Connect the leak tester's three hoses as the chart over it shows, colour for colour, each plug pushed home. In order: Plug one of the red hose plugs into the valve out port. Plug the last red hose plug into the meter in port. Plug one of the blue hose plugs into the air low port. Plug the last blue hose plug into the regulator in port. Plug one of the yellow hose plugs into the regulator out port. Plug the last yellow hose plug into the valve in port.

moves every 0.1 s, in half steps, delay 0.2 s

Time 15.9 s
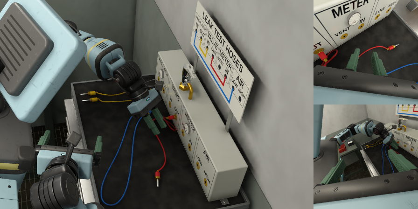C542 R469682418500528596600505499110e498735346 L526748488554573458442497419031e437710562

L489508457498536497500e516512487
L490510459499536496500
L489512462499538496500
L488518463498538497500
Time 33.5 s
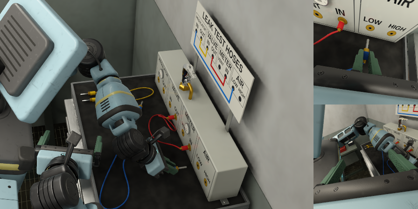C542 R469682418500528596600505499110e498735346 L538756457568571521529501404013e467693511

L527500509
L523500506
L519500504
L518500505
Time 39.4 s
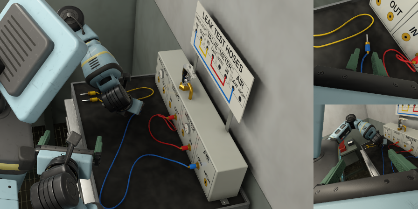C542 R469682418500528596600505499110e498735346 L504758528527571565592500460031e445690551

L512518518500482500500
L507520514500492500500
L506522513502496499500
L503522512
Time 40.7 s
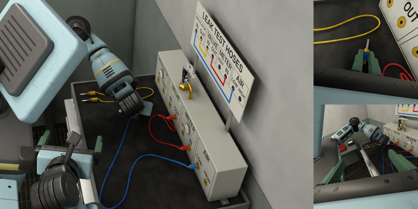C542 R469682418500528596600505499110e498735346 L509765535515570569597501478014e450696548

L499486491498504501500
L498470482498510501500e494476499
L499456472500520500500e488466503
L499450469500530500500e483464507
L498452482500536500500e470466520
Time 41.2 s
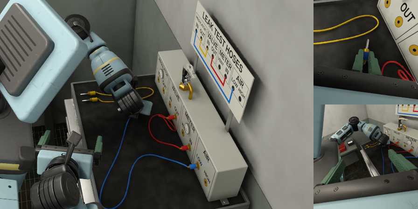C542 R469682418500528596600505499110e498735346 L508762533517571568597501474013e449694548

L499458503498536501500
L498474525498536501500
L498484544500538500500
L494492557500538500500
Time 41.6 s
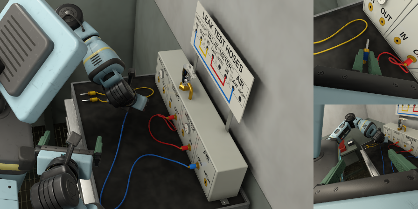C542 R469682418500528596600505499110e498735346 L508753530533571562587502451013e443687552

L491492563500538500500e411506558
L489496567498536501500e406512554
L491498566497536499500e405518548
L491506563500538500500
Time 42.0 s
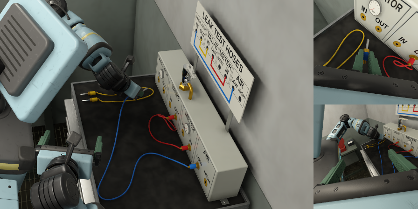C542 R469682418500528596600506499110e498735346 L507750541549572550570502428013e426687565

L495512558500538500500
L497522550500536500500
L500524543500532500500e447538521
L500522533500524500500e462536511
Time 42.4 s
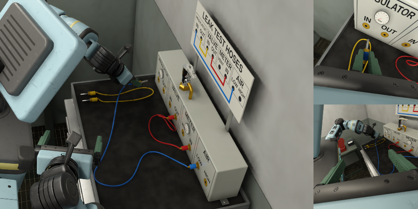C542 R469682418500528596600505499110e498735346 L506751555560573534547502412014e407693574

L500516522500518500500e474520508
L499506510
hold
hold
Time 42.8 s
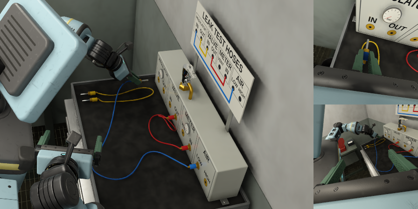C542 R469681418500528596600505499110e498734346 L506755562565573521529501404014e398699577

hold
L514502503
L529502507
L533502510
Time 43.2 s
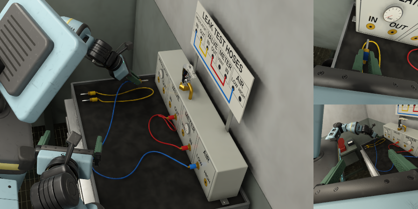C542 R469682418500528596600505499110e498735346 L506756563565573521528502404014e398699577

L532500508
L527500509
L522498507
L519498507
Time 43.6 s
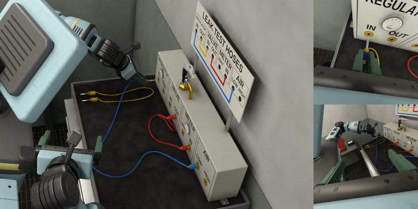C542 R469682418500528596600505499110e498735346 L513756564565573520528502404014e404698576

L518500505
L518500505e514494496
L518498505e516492495
L520498506e517490493
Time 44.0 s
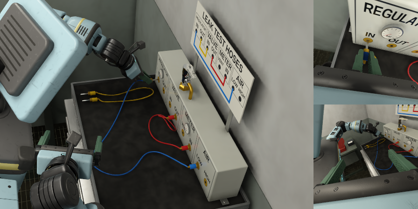C542 R469682418500528596600505499110e498735346 L517756566565573520528502404014e408698575

L520498506e516494495
L524496508501502497500
L524496508
L529496507
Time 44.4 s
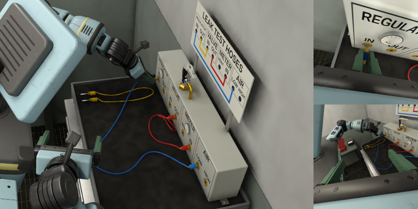C542 R469682418500528596600505499110e498735346 L520756567565574520528502404014e411696573

L534494509
L541494511503500493500
L541492511
L533492507
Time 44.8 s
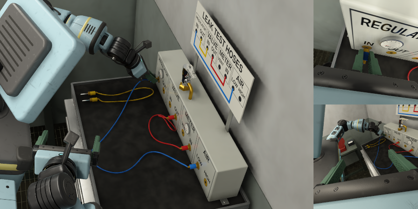C542 R468681418500528596600505499110e498735346 L522756567564574520528502404014e414696573

L532492508
hold
hold
L514496503
L500498500501500494500
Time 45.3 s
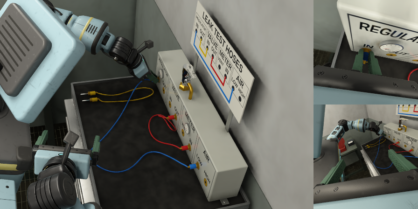C542 R468681418500528596600505499110e498735346 L523757568564575520528502404014e415696572

L499498498
L499498498
hold
hold
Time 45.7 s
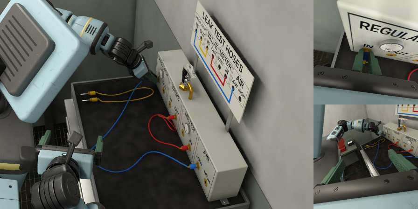C542 R470682418500528596600505499110e498735346 L523757568565574520528502404014e414697573

L501498497500500500517
hold
L500500500
hold
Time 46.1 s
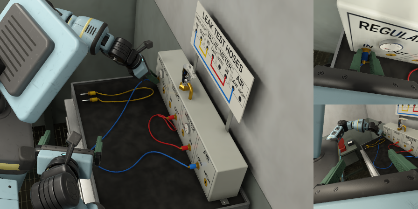C542 R469682418500528596600505499110e498735346 L523756567565574520528502404028e414697573

hold
hold
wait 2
L493490497500504500500
L487480494500510500500
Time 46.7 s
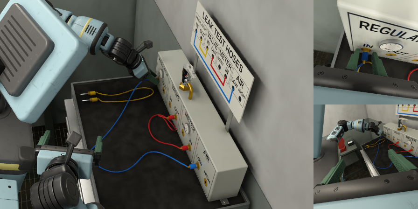C542 R469682418500528596600505499110e498735346 L523757567565573520528502404031e414697573

L477470491501518497500
L471464485499526498500e456490512
L467464483500532500500
L467468483501536502500
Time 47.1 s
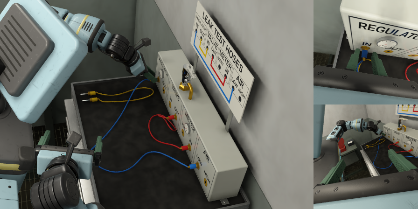C542 R469682418500528596600505499110e498735346 L520753566567573515521502402031e409697574

L467476483501536502500
L469480482500536500500
L470490484500536500500
L472496487500536500500
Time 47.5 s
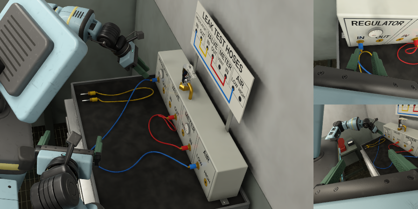C542 R469682418500528596600505499110e498735346 L513746563568574498495502400031e399696576

L475500488500536500500
L477500487500538500500
L474500486500538500500
L474498486502536499500
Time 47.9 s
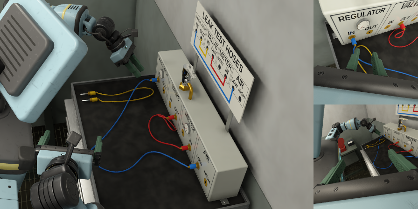C542 R469682418500528596600505499110e498735346 L507744560565574482472501404031e394700578

L477498487503536501500
L478500488501538502500e507498500
L478500488500538500500e509498499
L478498488500536500500e512500500
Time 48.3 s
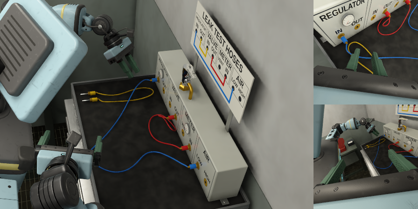C542 R469682418500528596600505499110e498735346 L501744557558574465447502415031e392702578

L478500488500536500500e509500499
L478500488500536500500
L479500490503536501500
L480502492503536501500
